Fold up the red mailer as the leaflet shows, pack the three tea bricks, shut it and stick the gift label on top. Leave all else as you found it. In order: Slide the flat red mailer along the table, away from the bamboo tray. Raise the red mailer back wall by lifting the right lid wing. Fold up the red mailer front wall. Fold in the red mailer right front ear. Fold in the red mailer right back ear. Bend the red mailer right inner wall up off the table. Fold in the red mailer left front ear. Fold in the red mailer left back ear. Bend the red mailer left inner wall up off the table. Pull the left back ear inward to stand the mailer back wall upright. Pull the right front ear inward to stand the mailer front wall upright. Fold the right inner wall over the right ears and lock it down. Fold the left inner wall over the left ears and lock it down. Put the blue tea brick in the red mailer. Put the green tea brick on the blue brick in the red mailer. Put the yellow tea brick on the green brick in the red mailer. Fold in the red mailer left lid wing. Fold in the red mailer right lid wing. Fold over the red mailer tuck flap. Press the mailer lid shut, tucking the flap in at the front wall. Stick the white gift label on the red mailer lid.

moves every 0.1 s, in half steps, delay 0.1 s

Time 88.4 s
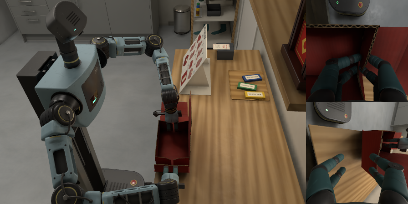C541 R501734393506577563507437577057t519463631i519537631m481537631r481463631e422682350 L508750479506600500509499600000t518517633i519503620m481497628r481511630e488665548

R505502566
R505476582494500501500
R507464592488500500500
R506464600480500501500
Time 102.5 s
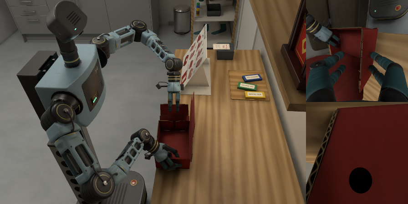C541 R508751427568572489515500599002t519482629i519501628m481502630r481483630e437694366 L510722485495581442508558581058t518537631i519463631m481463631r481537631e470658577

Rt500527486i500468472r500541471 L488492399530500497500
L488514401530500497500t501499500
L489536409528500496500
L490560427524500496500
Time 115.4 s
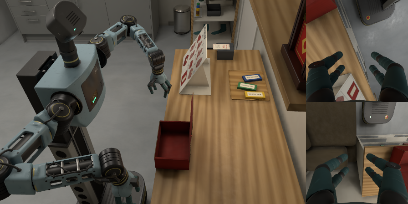C541 R463708362511599507516491598041t518472631i519529631m481529631r481472631e382642346 L493724525502600503413500549064t519540631i519460631m481461631r481539631e455654588

hold
hold
hold
hold
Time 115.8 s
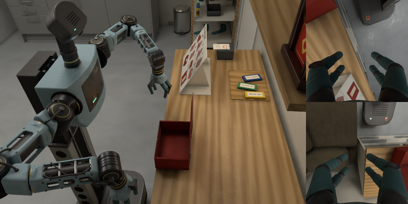C541 R463707361510599507516491598041t518472631i519529631m481529631r481472631e382642346 L493724525502600503413500549064t519540631i519460631m481461631r481539631e454654588

hold
L498500502
hold
hold
hold
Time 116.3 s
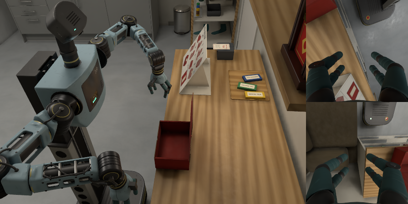C541 R463707361510599507516491598041t518472631i519529631m481529631r481472631e382642346 L493724525502600503413500549064t519540631i519460631m481461631r481539631e454654588

L498500500
B499503496
B496509488
B493516478
B490523470
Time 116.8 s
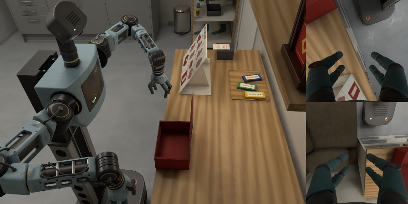C541 R459708362510599507519491598041t518472631i519529631m481529631r481472631e377642350 L494724525502600503415500552064t519540631i519460631m481461631r481539631e457654590

B488529462
B486535454
B484540446
B482546439
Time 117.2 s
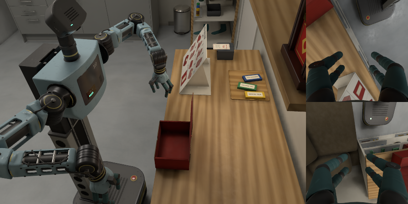C541 R441707370511599505531491595041t518472631i519529631m481529631r481472631e359642368 L497724527502600503422500562064t519540631i519460631m481461631r481539631e469654596

B481551433
B480555428
B479558423
B478561419
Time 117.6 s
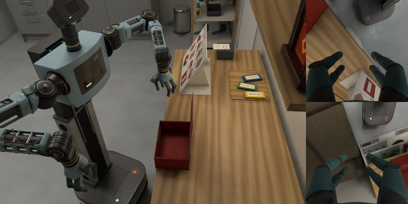C541 R415707387512599503550491586041t518472631i519529631m481529631r481472631e335642402 L502724529503600502436500577064t519540631i519460631m481461631r481539631e489654602

B477563416
B477565415
B477565414
B477565414
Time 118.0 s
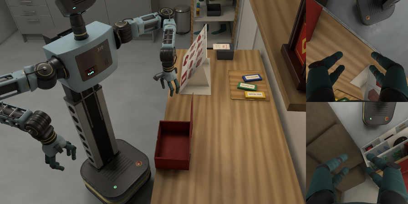C541 R390707413513599500570491571041t518472631i519529631m481529631r481472631e316642447 L509724530503600501457500590064t519540631i519460631m481461631r481539631e514654604

B477564415
B477563417
B478561420
B479558424
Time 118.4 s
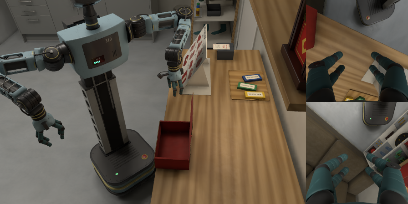C541 R372707444512599497585491552041t518472631i519529631m481529631r481472631e309642495 L516724529504600500480500598064t519540631i519460631m481461631r481539631e539654599

B480554429
R500500500 B481549435
B483544441
B484539447
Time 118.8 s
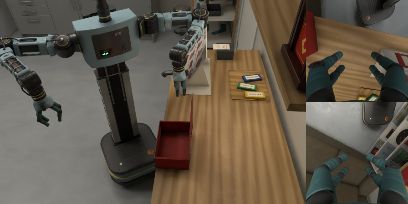C541 R364707472511599494593492535041t518472631i519529631m481529631r481472631e311642534 L522724527503600500499500600064t519540631i519460631m481461631r481539631e557654592

B486534455
B489528463
B492521472
B494514480
